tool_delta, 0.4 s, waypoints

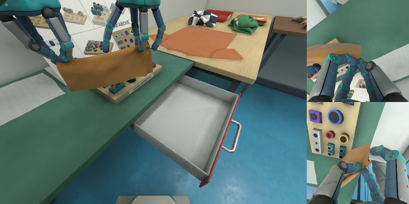R -35 110 295, -7 100 -2, 35 0 -94, 0, tips 0 1 119, 40 0 123, 0 14 120, -75 0 122. L -187 109 224, -3 100 -1, -38 -2 -92, 0, tips 0 2 124, 11 0 115, 0 -5 123, -7 0 123. Base. Head 0 46. Camera 1038, 0 72 70, 100 0 0

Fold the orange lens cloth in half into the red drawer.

R545495507500501485500t500516487i501500500m500475483r500500500 L546481509500500485500t500473479i489500493m500533470r532500472 B500500500 E500500
